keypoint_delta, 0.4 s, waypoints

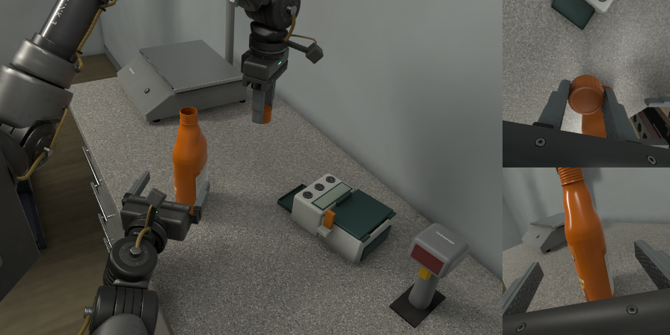R -117 525 620, 19 0 98, 98 0 -19, 110. L 45 420 728, -1 100 0, -41 0 -91, 38. Camera 668, 3 61 79, 100 -5 0

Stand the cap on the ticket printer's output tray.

R495493471494500501503500500 L566580508494501515510500488
